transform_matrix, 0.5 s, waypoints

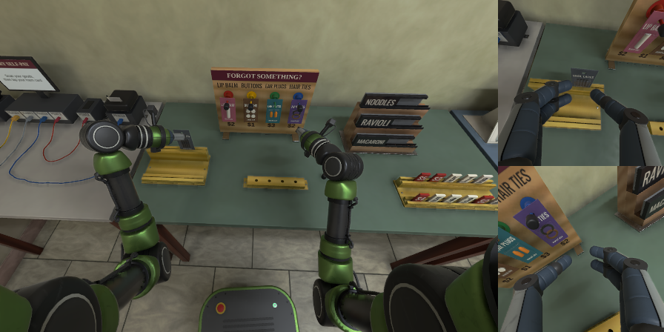R 617 -248 171, 80 -23 -55, -45 -85 -29, 27, tips 0 -22 145, 12 21 146, -12 21 146. L 604 228 203, 71 -7 -71, -9 -100 0, 27, tips 0 23 145, 12 -21 146, -12 -21 146. Base. Head -3 54. Camera 106 -3 703, 59 -3 -81, -5 -100 0
right matrix: 0.398 -0.446 0.802 0.617 -0.478 -0.847 -0.234 -0.248 0.783 -0.290 -0.550 0.171; gripper: 0.027; thumb: 0.000 -0.022 0.145; index: 0.012 0.021 0.146; middle: -0.012 0.021 0.146
left matrix: 0.703 -0.088 0.705 0.604 -0.059 -0.996 -0.065 0.228 0.708 0.004 -0.706 0.203; gripper: 0.027; thumb: 0.000 0.023 0.145; index: 0.012 -0.021 0.146; middle: -0.012 -0.021 0.146
base: 0.000 0.000 0.000
head: -0.048 0.939

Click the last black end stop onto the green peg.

right matrix: 0.639 -0.680 0.360 0.567 -0.685 -0.716 -0.135 -0.297 0.349 -0.160 -0.923 0.107; thumb: 0.000 -0.023 0.145; middle: -0.012 0.022 0.146
left matrix: 0.704 -0.088 0.705 0.605 -0.060 -0.996 -0.065 0.228 0.708 0.004 -0.706 0.203; gripper: 0.026; thumb: 0.000 0.022 0.145
